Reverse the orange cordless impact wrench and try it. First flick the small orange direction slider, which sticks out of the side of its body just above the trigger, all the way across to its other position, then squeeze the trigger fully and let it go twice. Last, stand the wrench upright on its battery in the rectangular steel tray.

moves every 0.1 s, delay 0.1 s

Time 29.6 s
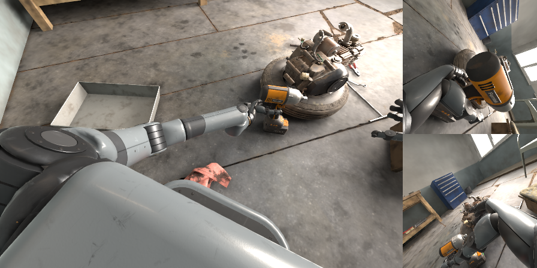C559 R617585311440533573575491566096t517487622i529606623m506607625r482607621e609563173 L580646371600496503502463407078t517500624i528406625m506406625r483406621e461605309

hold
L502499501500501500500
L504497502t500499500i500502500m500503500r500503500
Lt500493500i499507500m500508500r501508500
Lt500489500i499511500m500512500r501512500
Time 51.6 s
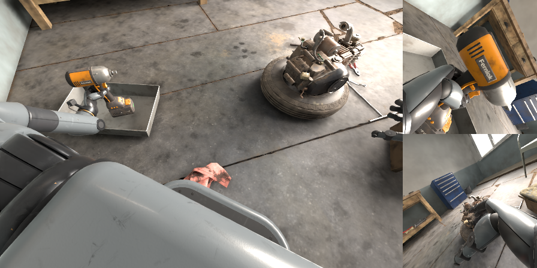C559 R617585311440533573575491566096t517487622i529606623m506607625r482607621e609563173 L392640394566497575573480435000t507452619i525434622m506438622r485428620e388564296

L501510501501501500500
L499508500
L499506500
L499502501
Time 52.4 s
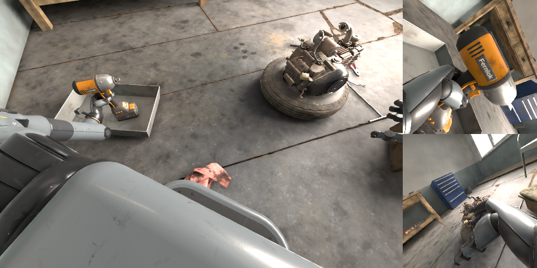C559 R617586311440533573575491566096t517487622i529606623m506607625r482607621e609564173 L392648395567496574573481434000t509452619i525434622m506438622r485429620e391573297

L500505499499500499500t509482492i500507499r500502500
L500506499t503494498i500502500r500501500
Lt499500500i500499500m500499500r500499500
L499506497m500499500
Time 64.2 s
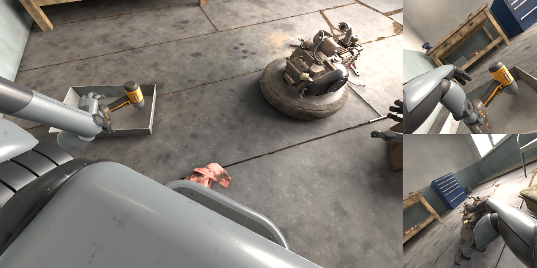C559 R617586311440533573575491566096t517487622i529606623m506607625r482607621e609564173 L396637367485584553523555420086t517504623i528402625m506402624r483402621e390528297

L510506514501495499500
L517511510500497499500e482535479
L508505511501495500500e476544461
L494499510502493501500e479544457
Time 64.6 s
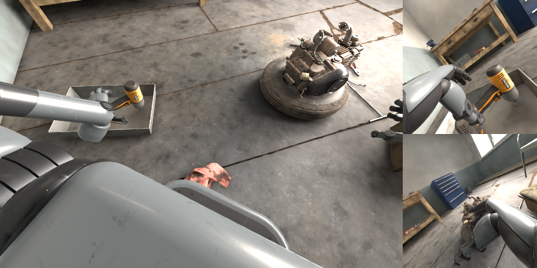C559 R617585311440533573575491566096t517487622i529606623m506607625r482607621e609563173 L401640372482583552530555422086t517504623i528402625m506402624r483402621e382542288

L495499511502494501500e488544464
L503508517502492501500e498553480
L509517525503488500500
L509523527503489499500
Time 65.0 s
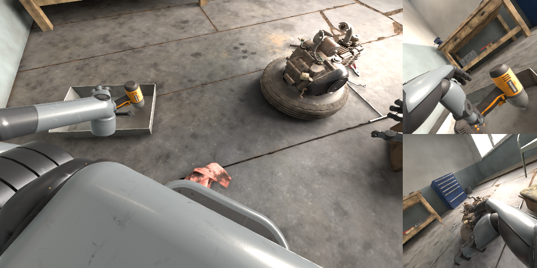C559 R617585311440533573575491566096t517487622i529606623m506607625r482607621e609563173 L401643380474581552540558429086t517504623i528402625m506402624r483402621e381564279

L503523522502493500500
R500500500 L498520516
L496516511
L496510506
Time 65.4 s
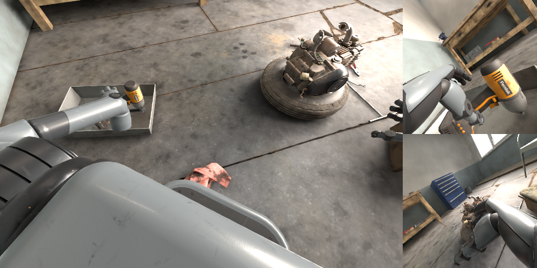C559 R617585311440533573575491566096t517487622i529606623m506607625r482607621e609563173 L401653388471581551544559432086t517504623i528402625m506402624r483402621e386577283

hold
hold
L498505500500499500500t500498500m500501500
L496511501500498501500t500495500i500504500m500505500r500504500
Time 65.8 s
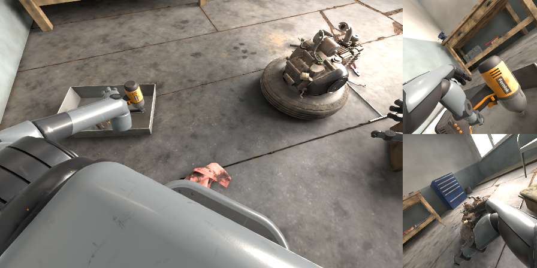C559 R617585311440533573575491566096t517487622i529606623m506607625r482607621e609564173 L400655388470581551544559433084t517503623i528402625m506402624r483402621e387578283

L495515503500498501500
L493516505500498501500r500504500
L492519507t500497500i500499500m500501500
L492519509t500500501i500501499
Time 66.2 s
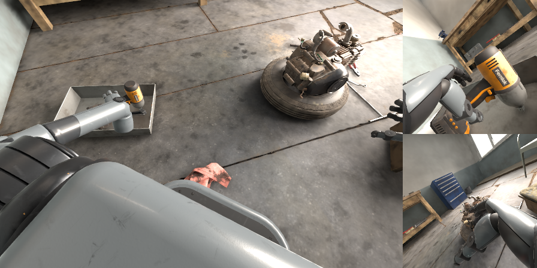C559 R617585311440533573575491566096t517487622i529606623m506607625r482607621e609563173 L397661390468580550545560434076t517499623i528406625m506407624r483406621e390584284

L493516510t500501500
L494514509t500501500i500502500
L495511507
L497508504
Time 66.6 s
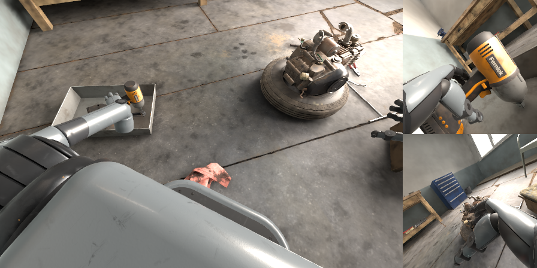C559 R617585311440533573575491566096t517487622i529606623m506607625r482607621e609563173 L395668394468580550545560434076t517499624i528407625m506407624r483406621e394589287

L499504503
L500501501
hold
Lt500497500i500502500m500503500r500502500
Lt500495500i500504500m500505500r500504500
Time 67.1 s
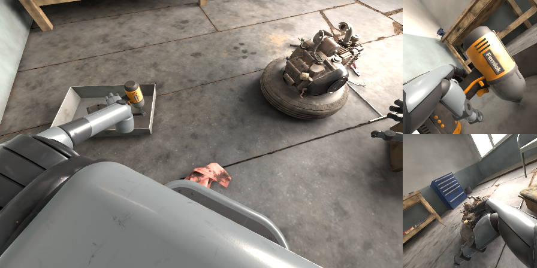C559 R617585311440533573575491566096t517487622i529606623m506607625r482607621e609564173 L395669394468580550545560434075t517499624i528408625m506407624r483407621e395589287

Lt500495500m500505500r500504500
Lt500495500i500504500m500505500r500505500
Lt500495500i500504500m500505500r500505500
Lt500495500i500504500m500505500r500505500
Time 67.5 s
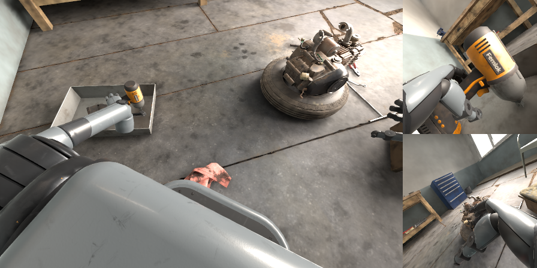C559 R617585311440533573575491566096t517487622i529606623m506607625r482607621e609563173 L394669394468580550545560434062t517492624i527413625m506414625r484413621e395589287

Lt500496500i500504500m500505500r500505500
Lt500496500i500504500m500505500r500505500
Lt500496500i500504500m500505500r500505500
Lt500496500i500505500m500505500r500505500
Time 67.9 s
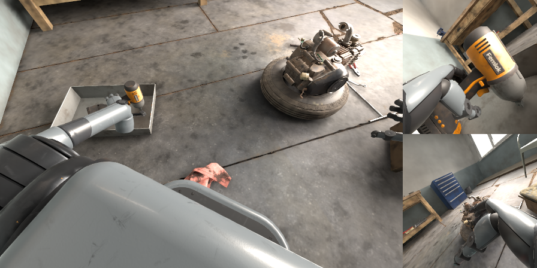C559 R617585311440533573575491566096t517487622i529606623m506607625r482607621e609564173 L394669394468580550545560434053t517488624i527417625m506420625r484419621e395589287

Lt500496500i500505500m500505500r500505500
Lt500496500i500505500m500505500r500505500
Lt500496500i500505500m500505500r500505500
Lt500496500i499505500m500505500r500505500
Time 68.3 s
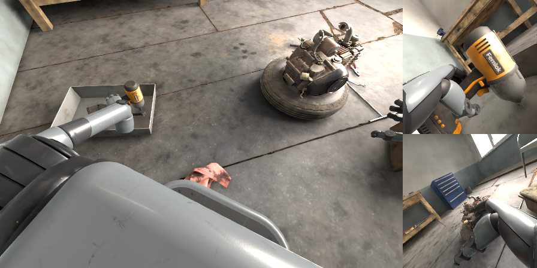C559 R617585311440533573575491566096t517487622i529606623m506607625r482607621e609564173 L394669394468580550545560434042t517483624i526423625m506426625r485424621e395589287

Lt500496500i499506500m500505500r500501500
Lt500496500i499506500m500505500
Lt500496500i499506500m500505500
Lt500496500i500500499m500499500
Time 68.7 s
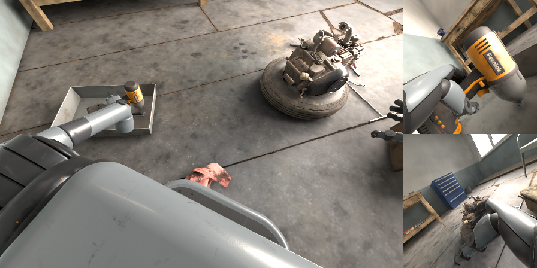C559 R617585311440533573575491566096t517487622i529606623m506607625r482607621e609564173 L394668395468580550545560434033t517479624i526429625m506430625r485425621e395589287

Lt500496500m500499500
Lt500496500i500499500
Lt500496500i500499500
Lt500496500
Lt500496500
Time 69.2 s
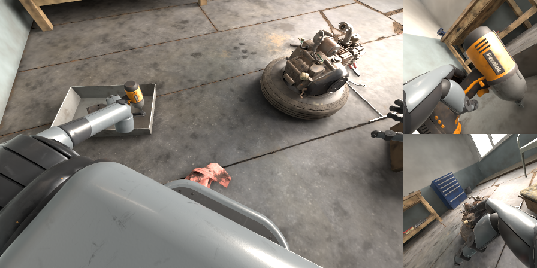C559 R617585311440533573575491566096t517487622i529606623m506607625r482607621e609564173 L394668394468580550545560434027t517472624i526427624m506429625r485425621e395589287

Lt499496500
Lt499496500
Lt500496500
Lt500496500
Lt500496500
Lt501489496i499507499m500505498r500503499
Lt503476490i499514497m500509497r500505499
Lt505467483i498520494m500512495r500506499
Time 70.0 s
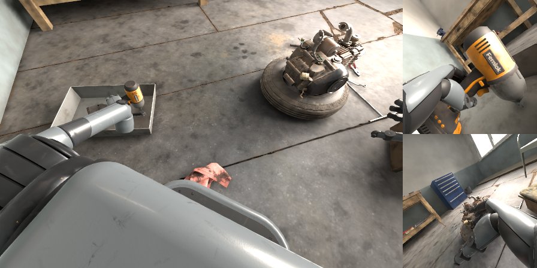C559 R617585311440533573575491566096t517487622i529606623m506607625r482607621e609563173 L394669394468580550545560434020t517466623i526429624m506430625r485425621e395589287

Li499518495m500511496r500506499
Lt504470485i499516496r500506499
Li499514497m500510497r500506499
hold
Lr500506499
L500494500
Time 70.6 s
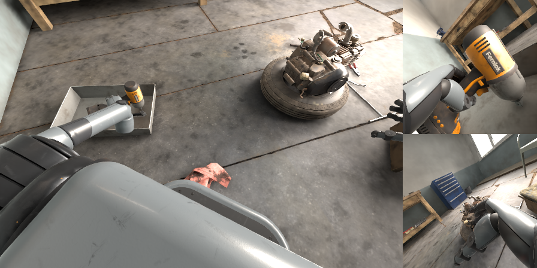C559 R617585311440533573575491566096t517487622i529606623m506607625r482607621e609563173 L395669394468580550545559434015t517464622i525432623m506432624r485426621e395590287

L500489500
L499482500
L498474501502499500500
L497466503504500496500
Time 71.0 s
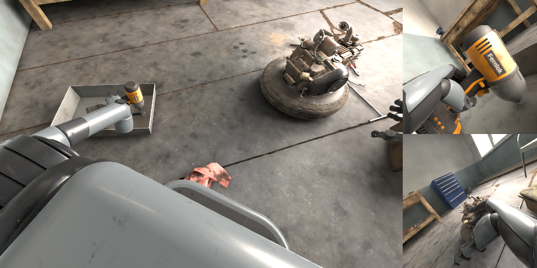C559 R617585311440533573575491566096t517487622i529606623m506607625r482607621e609563173 L394667393468581550546559433016t516467623i525436623m506434624r485429621e393587286

L497463503506501491500
L497462500507501488500t505466484i499511496r500504499
L498468499507501486500
L497472499507501486500
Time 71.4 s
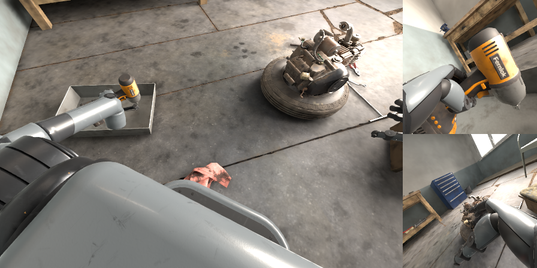C559 R617585311440533573575491566096t517487622i529606623m506607625r482607621e609563173 L394656393482580557555556438015t515467623i525436622m506435623r485430620e388580282

L495478498507502486500e491487493
L495478499507502486500e492489491
L495477499507501486500e493491490
L495477498507501486500e494492491
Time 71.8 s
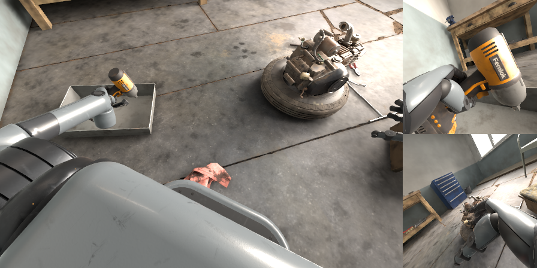C559 R617585311440533573575491566096t517487622i529606623m506607625r482607621e609563173 L393650393500576564565549441015t513467623i525437622m506435623r485429620e385576277

L494478498507501486500e495494491
L495478499506501486500e496496491
L495478498506501486500e496496490
L495479498507501486500e497498489
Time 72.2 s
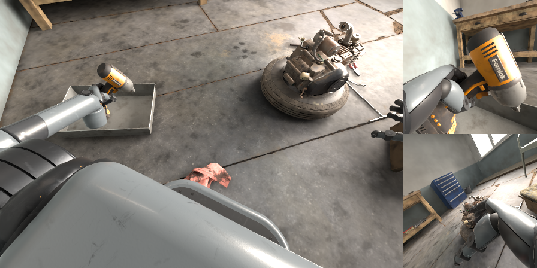C559 R617585311440533573575491566096t517487622i529606623m506607625r482607621e609563173 L391645393517568571573539444014t512467622i525437622m506435623r485429620e383575272

L494480498507501487500e499502488
L494483499507502487500e501507488
L494485498507501486500e503511488
L495488498507501486500e505514489
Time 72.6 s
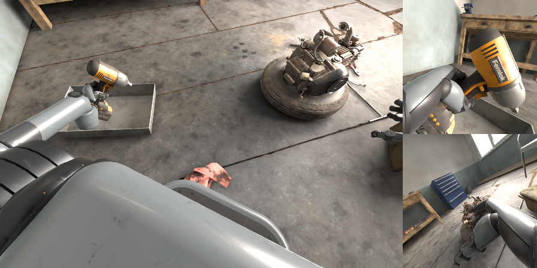C559 R617585311440533573575491566096t517487622i529606623m506607625r482607621e609563173 L390641393532556576579528446013t510466622i525437622m506435623r485429620e384579266

L495490498507501487500e508517489
L495491499507501487500e510519490
L494491499506501486500e512520491
L493492498506501487500t510469486i499511497m500507498e513520492
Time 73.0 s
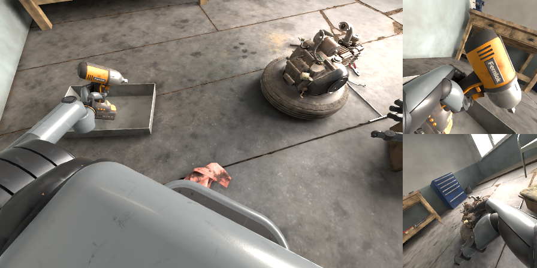C559 R617585311440533573575491566096t517487622i529606623m506607625r482607621e609563173 L389640393544541580583516447003t508459619i525439621m506439622r485430620e389589260

L495490499507501487500t512474488e515521494
R501500499 L496490500507501487500e516520497
L495491500507501488500r500504499e516518499
L495491499506501488500
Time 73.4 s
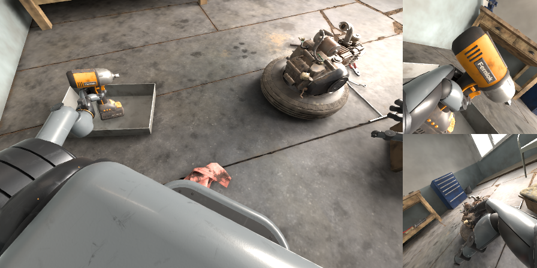C559 R617585311440533573575491566096t517487622i529606623m506607625r482607621e609563173 L387639393553520583584502446000t507457619i525439621m506441622r485430620e398600258

L496491499506501487500
L496491500506501488500
L497493500505501490500
L497492500504500493500
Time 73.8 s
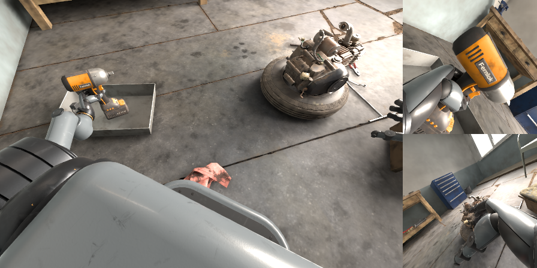C559 R617585311440533573575491566096t517487622i529606623m506607625r482607621e609563173 L387639392556504583583492444000t507457619i525439621m506441622r485430620e405606260

L498492500502500495500
L499492500501500498500
hold
hold
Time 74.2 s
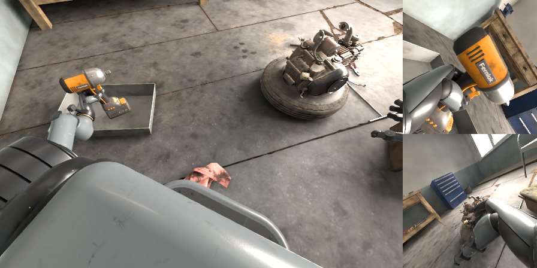C559 R617585311440533573575491566096t517487622i529606623m506607625r482607621e609563173 L386638392556498583582488444000t507456619i525439621m506441622r485431620e407607260

hold
hold
hold
L499492501499500502500
L499490501
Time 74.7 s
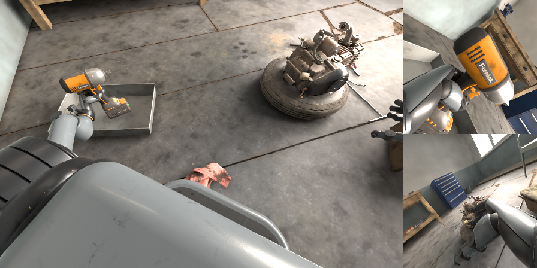C559 R617585311440533573575491566096t517487622i529606623m506607625r482607621e609563173 L386638392556499583582488444000t507456619i525439621m506441622r485431620e407607260

hold
hold
hold
L500492500
hold
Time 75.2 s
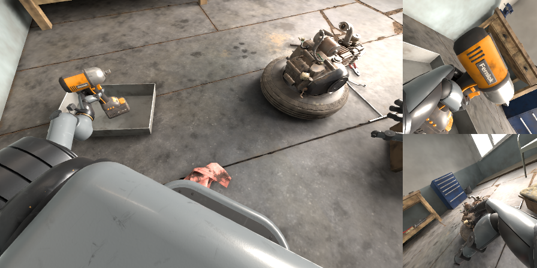C559 R617585311440533573575491566096t517487622i529606623m506607625r482607621e609563173 L386638392556499583582488444000t506456619i525439621m506441622r485431620e406607260

L500496501500501500500
L500502501501501497500
L500507500501501497500
L500508500500501498500
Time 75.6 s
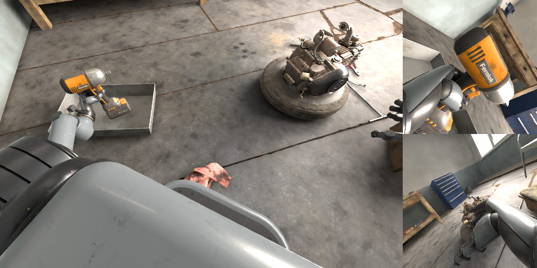C559 R617585311440533573575491566096t517487622i529606623m506607625r482607621e609563173 L386641393557496582581486443000t506456619i525439621m506441622r485431620e409609262

L500506501500501499500
L500505501
L500504500
L500502500
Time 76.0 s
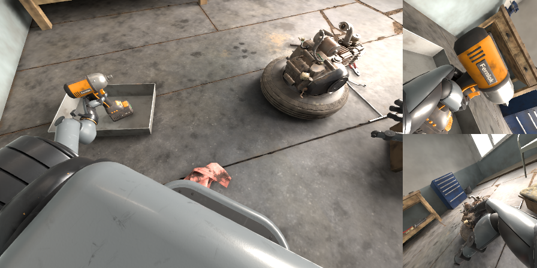C559 R617585311440533573575491566096t517487622i529606623m506607625r482607621e609563173 L386646392558494582580484442000t506456618i525439621m506441622r485431620e412610266

L500499501
L500499501
hold
hold
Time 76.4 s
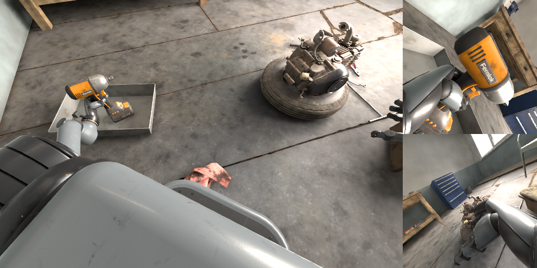C559 R617585311440533573575491566096t517487622i529606623m506607625r482607621e609564173 L386647393558495581580485442000t507456619i525439621m506441622r485431620e413611267

L500501500
L500507500500500500500t510482492i499507498m500501499
Lt503494498i500502500m500501500r500501500
Lt499501500i500499500m500499500r500499500
Lt498501500i500499500m500498500r500498500
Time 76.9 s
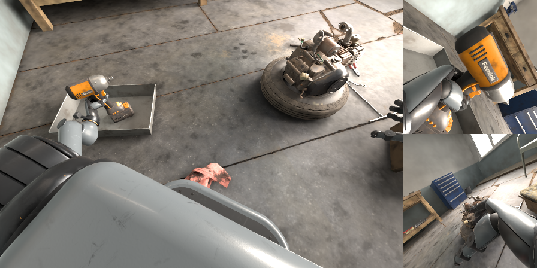C559 R617586311440533573575491566096t517487622i529606623m506607625r482607621e609564173 L385648394558494581580486442001t508457619i525438622m506441622r485432620e413611269

Lt499501500i500498500m500497500r500497500
Lt500501499i500497500m500497500r500496500
Lt501508501i501493501m500494501r499494500
Lt506522503i501485502m500487502r499489501
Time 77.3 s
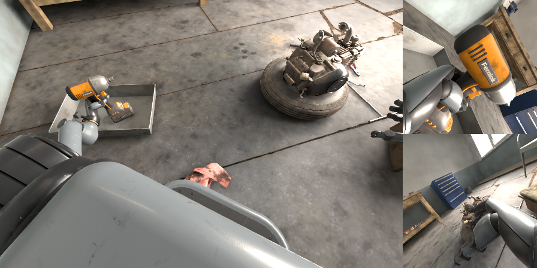C559 R617586311440533573575491566096t517487622i529606623m506607625r482607621e609564173 L386648394558494581580485442006t507460619i525436622m506438622r485428620e413611269

Lt506530504i502480503m500482503r499485501
Lt508527503i502478502m500481502r498483501
Lt505522501i502479501m500480501r498482500
L500501499t503515501i501485501m500483500r499485500
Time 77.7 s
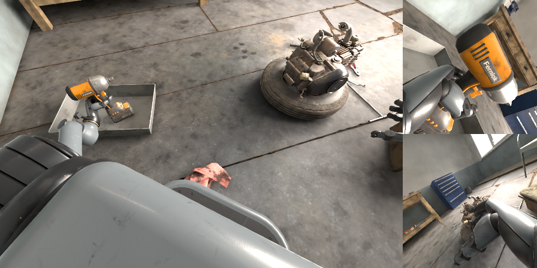C559 R617585311440533573575491566096t517487622i529606623m506607625r482607621e609564173 L385649393558494581580485442064t515493623i528409625m506415625r483407622e413611269

Li501491500r499492499
Lt501505500i500499499r500499500
Li500503500r500503500
Li500501499r500504500
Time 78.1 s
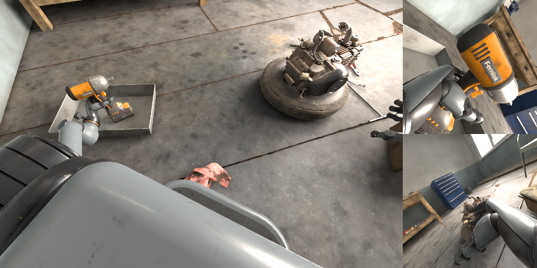C559 R617585311440533573575491566096t517487622i529606623m506607625r482607621e609564173 L385649393558495582580485442082t516502624i528402626m506404625r483400621e414611269

Li500502499
hold
Li500501500
hold
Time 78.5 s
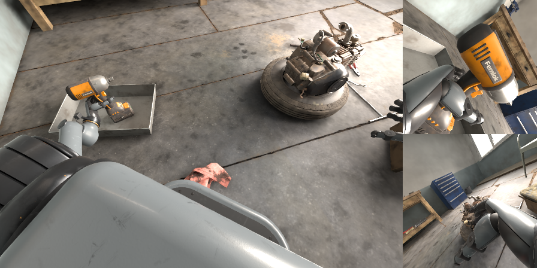C559 R617585311440533573575491566096t517487622i529606623m506607625r482607621e609564173 L385649393558495582580485442082t517503624i528404625m506404625r483404621e414611269

hold
L500501500
L500502500
L501502500
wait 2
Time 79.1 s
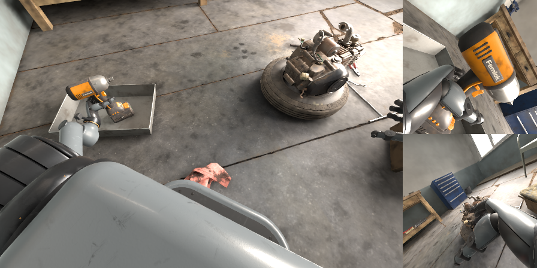C559 R617585311440533573575491566096t517487622i529606623m506607625r482607621e609564173 L386650393558495581580485442082t517503624i528404625m506404625r483404621e414612269

hold
L495499495
L490498489
L486498482
L483497477
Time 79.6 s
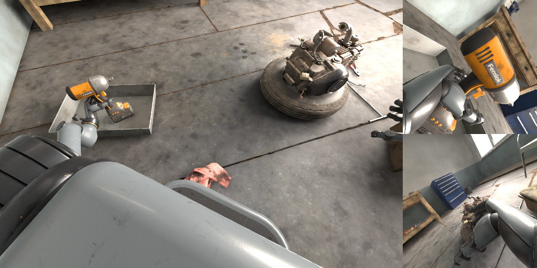C559 R617585311440533573575491566096t517487622i529606623m506607625r482607621e609564173 L382649389558495582580485442082t517503624i528404625m506404625r483404621e413611266

L480497471
L479496465e492495475
L482497461
L485497459e503499470
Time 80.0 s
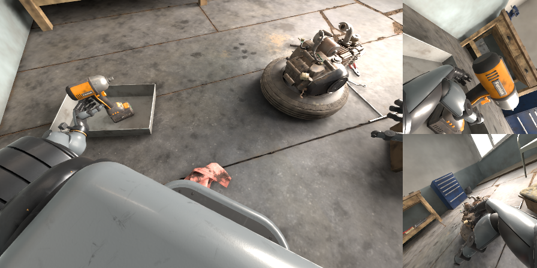C559 R617585311440533573575491566096t517487622i529606623m506607625r482607621e609564173 L374648377558495582580485442082t517503624i528404625m506404625r483404621e410609255

L488496458500500500500
L489493459499500501500
L492483464495500504500
L495473470491500506500
